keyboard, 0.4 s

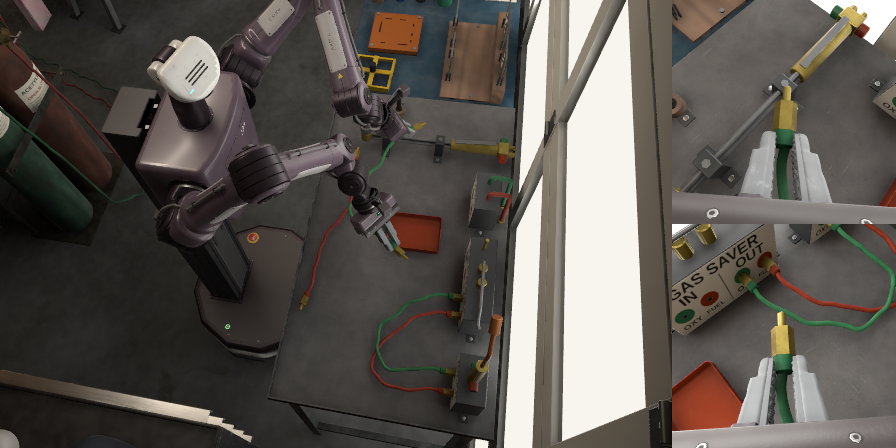R 51 1298 597, 41 80 -44, -72 0 -69, 13. L 110 1297 936, 53 80 27, 45 0 -90, 13. Base. Camera 1493, -6 89 45, 100 7 0

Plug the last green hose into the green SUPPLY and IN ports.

R> d62 f14 w12 q16 x13 L> d54 f14 s49 e17 x13
